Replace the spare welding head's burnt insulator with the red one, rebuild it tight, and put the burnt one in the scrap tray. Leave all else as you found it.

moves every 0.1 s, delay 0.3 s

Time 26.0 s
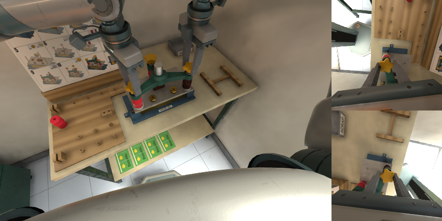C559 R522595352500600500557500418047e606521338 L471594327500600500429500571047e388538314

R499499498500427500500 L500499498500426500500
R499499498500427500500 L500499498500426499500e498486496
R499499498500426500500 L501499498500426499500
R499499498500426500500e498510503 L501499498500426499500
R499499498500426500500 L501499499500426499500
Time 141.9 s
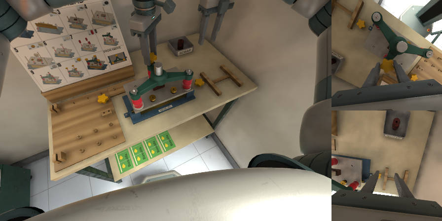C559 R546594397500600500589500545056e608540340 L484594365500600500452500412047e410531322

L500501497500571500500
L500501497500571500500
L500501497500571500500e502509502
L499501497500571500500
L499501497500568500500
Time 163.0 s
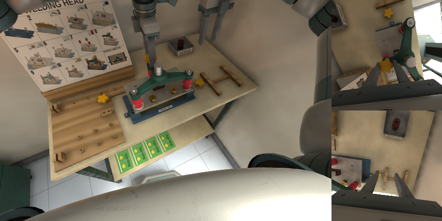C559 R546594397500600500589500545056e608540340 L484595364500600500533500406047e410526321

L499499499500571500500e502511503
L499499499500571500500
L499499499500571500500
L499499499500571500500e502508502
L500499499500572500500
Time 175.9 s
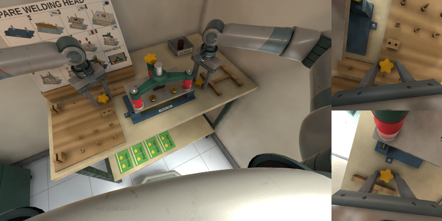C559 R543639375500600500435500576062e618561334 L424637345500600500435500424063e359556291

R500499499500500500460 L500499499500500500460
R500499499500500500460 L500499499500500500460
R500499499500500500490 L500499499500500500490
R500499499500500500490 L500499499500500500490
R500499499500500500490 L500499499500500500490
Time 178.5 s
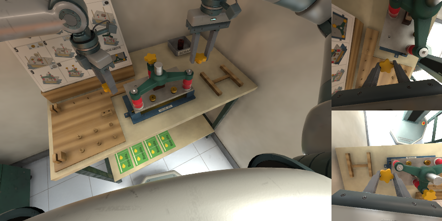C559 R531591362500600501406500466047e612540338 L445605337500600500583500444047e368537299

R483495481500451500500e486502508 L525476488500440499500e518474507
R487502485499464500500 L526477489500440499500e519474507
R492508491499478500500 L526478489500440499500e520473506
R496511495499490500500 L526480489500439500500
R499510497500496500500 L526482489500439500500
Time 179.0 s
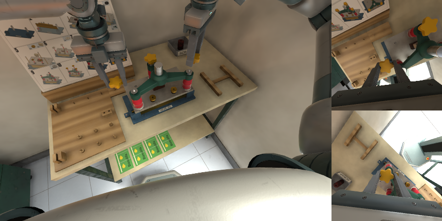C559 R524586354500600500451501413047e605537341 L455596333500600500598500519047e376526303

R500506498 L525485489500442500500
L522489490500447499500
L517497492500460499500
L510505494500475499500
L505510496500487500500
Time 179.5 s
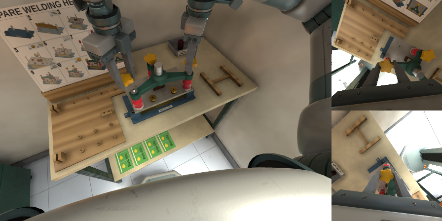C559 R522590352500600500470500405047e604540342 L467587328499600500540500592047e385514306

L501511498
R499499499 L500507499500498500500
hold
hold
hold
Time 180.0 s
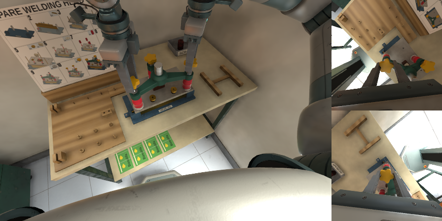C559 R522590352500600500470500405047e604540342 L471589327500600500510500599047e389511307

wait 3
R499500498 L500501498
R499502498 L499503498
R499504498 L499505498
R500505498 L499505499
R500505499 L500505499e501502501
R500505499 L500505499
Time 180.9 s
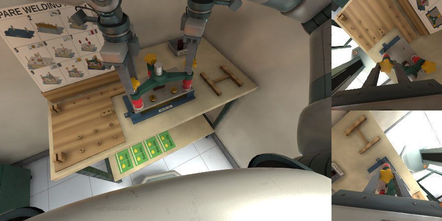C559 R522590352500600500470500405047e604540342 L471591327500600500510500599047e389512308

R499505499 L500505499
R499505499 L499506499
R499504499 L499505499
hold
hold
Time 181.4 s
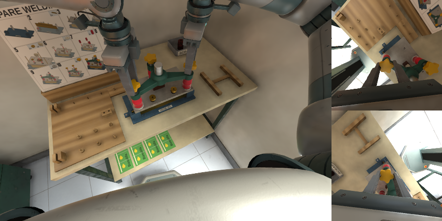C559 R522593352500600500470500405047e604542342 L471593327500600500510500599047e389513308

R499501499
R499502499500503501500 L500503499500504500500
R499502499500523501500 L500503499500523500500
R499502500500545500500 L500503499500546500500
R499502500500562500500e502494499 L501503499500563500500
R499502501500568500500 L501503499500570500500
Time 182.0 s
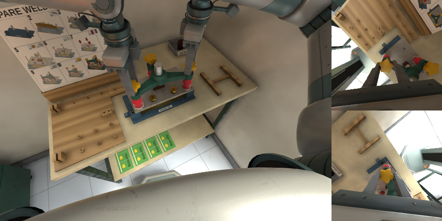C559 R522594352500600500469500405047e604542343 L471594327500600500511500599047e389513308

R500502501500570500500 L501503499500571500500
R500502501500571500500 L501503499500572500500e500519506
R501502501501571500500 L501503499500572500500
R501502500501572500500 L501503498500572500500
R502502500500571500500e502494498 L501503498500572500500
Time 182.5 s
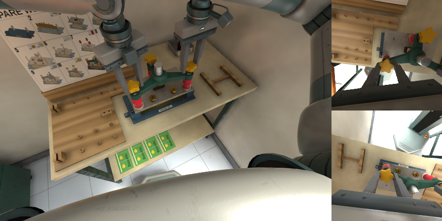C559 R522594353500600500415500447047e604540342 L471594327500600500574500568047e389520311

R502502500500571500500 L501503498500573500500
R502502499500571500500 L501503498500573500500e500516504
R502502499500572500500 L501503498500573500500
R502502498500572500500e501493498 L501503498500572500500
R502502498500571499500 L501503498500572500500
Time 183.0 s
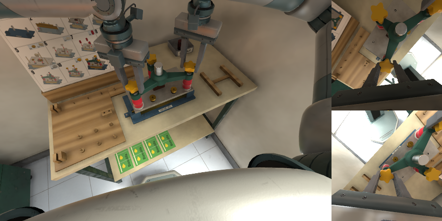C559 R522594353500600500417500555047e606538341 L472594327500600500592500460047e388527312

R501502497500571500500 L500503498500572500500
R501502497500571500500e499493499 L500503498500573500500
R501502497500571500500 L500503498500573500500
R500502496500571500500 L500503498500572500500
R500502496500571500500e499492499 L500503498500572500500e501514502
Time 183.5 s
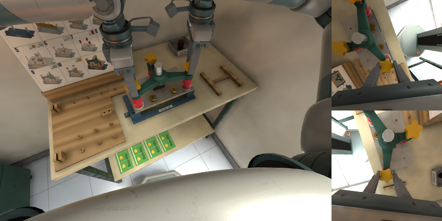C559 R523594353500600500506500600047e607534340 L472594326500600500511500401047e388532313

R500502496500571500500e498491499 L500503498500572500500
R499502496500571500500e498491499 L500503498500573500500
R499502497499571500500e496493500 L500503498500573500500
R498502497499571500500 L500503499500573500500
R498502497500571500500 L500503499500573500500
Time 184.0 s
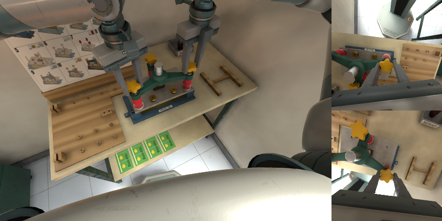C559 R523594352500600500589500546047e607530339 L471594326500600500419500441047e388538314

R498502498500571500500e497492500 L500503499500572500500
R498502498500571500500 L500503499500572500500
R498502498500571500500 L500503499500572500500
R498502499500568500500e498491499 L500503499500569500500
R498502499500549500500 L500503499500549500500
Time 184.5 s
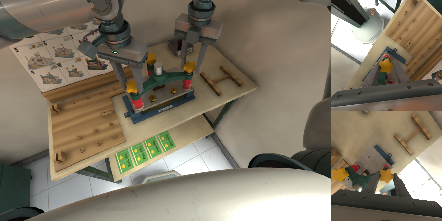C559 R523594352500600500585500447047e606527339 L471594327500600500409500542047e389543315

L500503499500527500500
hold
hold
hold
hold
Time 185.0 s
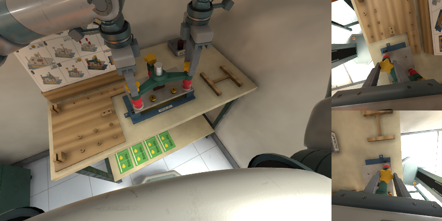C559 R522594352500600500519500402047e605523338 L471594327500600500469500595047e389546316

R499499499 L499499499
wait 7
R499499499500500500516 L499499499500500500516
hold
hold
hold
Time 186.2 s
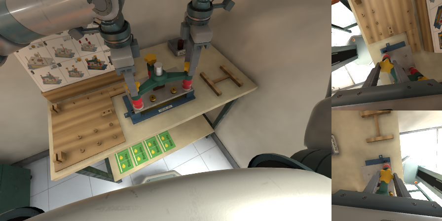C559 R522594352500600500517500401047e605522338 L471594327500600500472500596047e389547315

R500500498500495500500 L500500498500495500500e499494499
R500501498500474500500 L500502498500477500500e497483497
R500502498500451500500 L500503498500456500500
R500501499500435500500 L500502498500442500500
R500500499500428500500e500512503 L500500498500436500500e498488498
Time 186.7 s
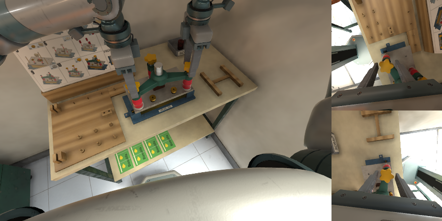C559 R522594352500600500520500402063e605523338 L471594327500600500469500595063e389546315

R500499500500427500500 L501499499500435500500
R500499499500426500500 L500499499500434500500
R500499499500426500500e499510503 L500499499501435500500
R500499499500426500500 L500499499501435500500
R500499499500428500500 L500499499500436500500
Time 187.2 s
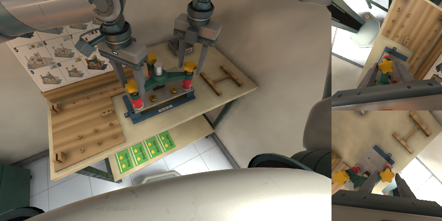C559 R522594352500600500592500460063e606527339 L471595327500600500408500539063e388539314

R500499499500429500500 L500499499500436500500e498487497
R500499499500429500500 L500499499500437500500
R499499499500429500500e497508503 L500498498500437500500
R500499499501430500500 L500498498500438500500
R500498500501430500500 L500499498500438500500
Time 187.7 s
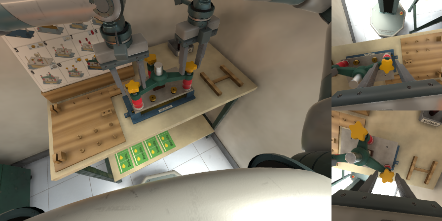C559 R522594352500600500579500561063e606531340 L471595327500600500415500448063e388535313

R500499499501430500500 L500499499500438500500
R500499499500430500500e498507502 L500499499500438500500
R500499499500430500500 L500499499500437500500e501495499
R500498499500430500500 L500499498500437500500
R499498499500429500500 L500499498500437500500
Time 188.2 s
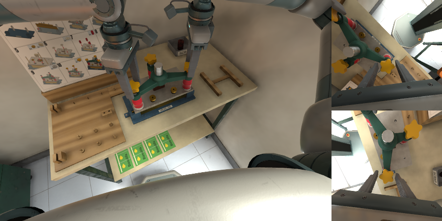C559 R522594352500600500488500599063e606535340 L471595327500600500490500401063e388529312

R500498500501429500500 L500498499500438500500
R500499500501430500500e497507502 L500499499500438500500
R500499499501430500500 L500499499500438500500
R500499499500430500500 L500499499500438500500
R500499499500430500500 L500498498500438500500
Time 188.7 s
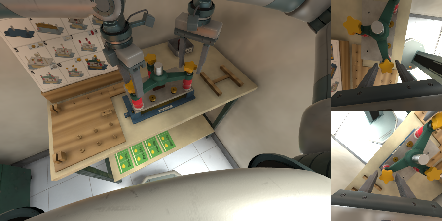C559 R523594352500600500408500539063e606538341 L472595327500600500573500432063e388525312

R500499499500430500500e498507502 L500498499500438500500e502485496
R500499499500430500500 L500498499500437500500
R500498499500436500500 L500499499500443500500
R500498499500457500500 L500499498500462500500
L500499498500481500500
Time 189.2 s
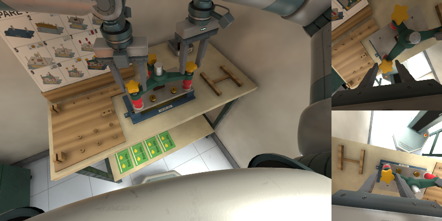C559 R523594352500600500419500442063e605541342 L472594327500600500599500517063e389520310

hold
hold
hold
hold
L499500499
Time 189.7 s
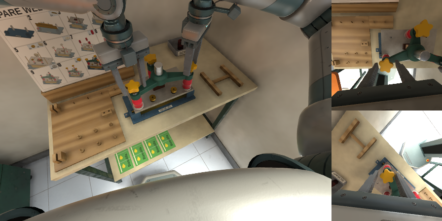C559 R523594353500600500455500411063e605543342 L472594327500600500582500557063e390516309

hold
L498500499
hold
L499500499
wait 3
R499499499500499500460 L500499498500500500460
R499499499500499500460 L499499498500500500460
R499499499500500500460 L499499498500500500460
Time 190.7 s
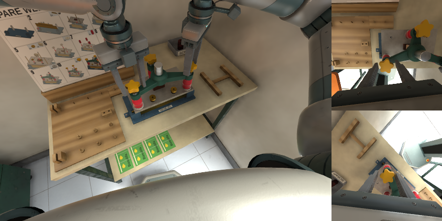C559 R523594353500600500455500411063e605543342 L472594327500600500583500556063e389516309

R500500499500500500490 L499499499500500500490
R500500499500507500490e500492499 L499499499500506500490
R500500498500527500490e502482497 L500499498500525500490
R500500498500549500500 L500499498500544500500
R500500498500564500500 L500499498500557500500
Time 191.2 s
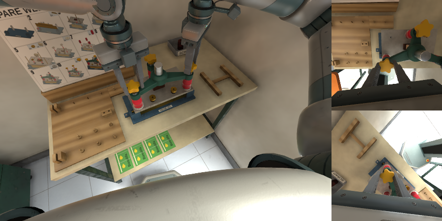C559 R523594353500600500455500411047e605543342 L472594327500600500583500556047e389516309

R500500498500569500500e501491498 L500499498500561500500e498514504
R500500498500570500500 L499499498500562499500
R500500498500570500500 L499499498500562499500
R499500498500570500500e499492499 L499499498500562500500
R499500498500571499500 L499499498500562500500
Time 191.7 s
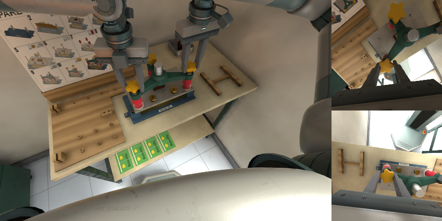C559 R523594352500600500406500466047e606537341 L472594326500600500600500492047e389520311

R499500498500571499500 L499499498500563499500e498513502
R499500498500571500500 L499499498500563499500
R499500498500570500500 L499499498500563500500
R499500498500570500500e499492499 L500499498500563500500
R499500498500571500500 L500499498499563500500
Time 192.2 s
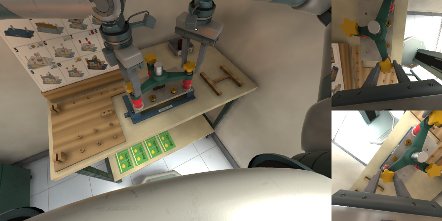C559 R523594352500600500423500564047e607533340 L471594326500600500554500416047e388526312

R499500499500572500500 L500499498499564500500
R499500499500573500500e496492500 L500499499499565500500
R499500499500574500500 L500499499499566500500
R499500499500574500500e497489499 L500499499499566500500e500512502
R499500499500574500500 L500499499499566500500
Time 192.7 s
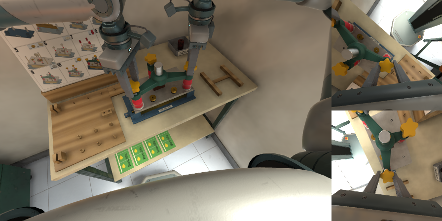C559 R523594352500600500517500599047e607529339 L471594326500600500465500406047e388532313

R499500499500574500500 L500499499500566500500
R499500499500574500500e498491499 L500499498500566500500
R500500499500574500500 L500499498500566500500
R500500499500574500500 L500499498500565500500
R500500499500574500500e498490498 L500499498500566500500e503510502
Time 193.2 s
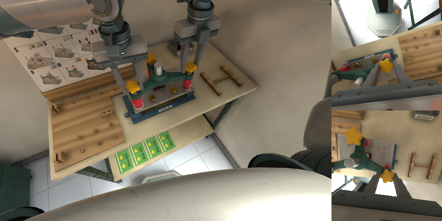C559 R522594352500600500591500541047e606525338 L471595326500600500406500467047e388537314

R500500499500574500500 L500500498500566501500
R500500499500574500500 L500500498500566501500
R500500499500574500500e499488497 L500500498500565500500
R500500499500559500500 L500500498500552500500
R500500499500536500500 L500499498500532500500
